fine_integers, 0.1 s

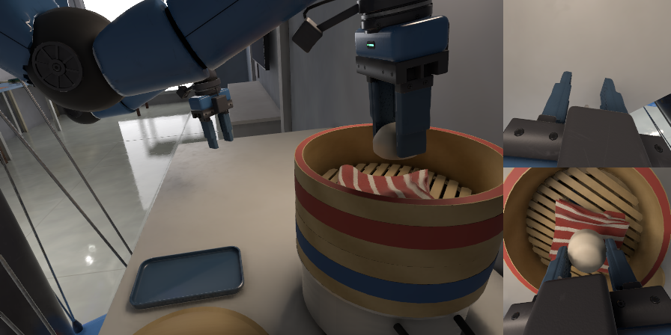R 676 -192 264, 14 0 -99, 6 -100 0, 48. L 417 201 143, 11 -1 -99, -70 -71 -7, 41. Base. Camera 512 -518 390, -3 91 -42, 100 -1 -9
67614,-19196,26365,-31327,-879,-2173,4795,41725,20108,14287,-28669,11889,-1631,4112,0,0,0

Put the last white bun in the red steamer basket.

67963,-19218,23138,-31400,-882,-503,4667,41764,20088,14267,-28673,11891,-1619,4112,1,-3,1
